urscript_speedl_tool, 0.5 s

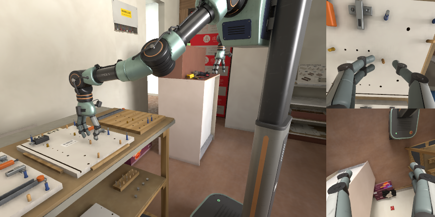R 421 113 1348, 0 100 0, -68 0 -73, 126, tips 0 -75 146, 12 74 147, -12 74 147. L -313 321 689, 0 100 0, 88 0 -47, 39, tips 0 36 148, 12 -21 146, -12 -21 146. Base. Camera 393, 0 29 96, 100 0 0

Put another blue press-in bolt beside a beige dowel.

speedl(in_tool([0.002, -0.002, 0.000, 0.00, 0.00, 0.00]), a=5) # right
rq_move(0) # right
set_thumb([0.000, 0.000, 0.000]) # right
set_index([0.000, 0.000, 0.000]) # right
set_middle([0.000, 0.000, 0.000]) # right
speedl(in_tool([0.212, 0.058, -0.027, 0.05, 0.04, 0.00]), a=5) # left
rq_move(201) # left
set_thumb([0.000, -0.024, -0.004]) # left
set_index([0.000, 0.000, 0.000]) # left
set_middle([0.000, 0.000, 0.000]) # left
set_base([0.000, 0.000, 0.000])
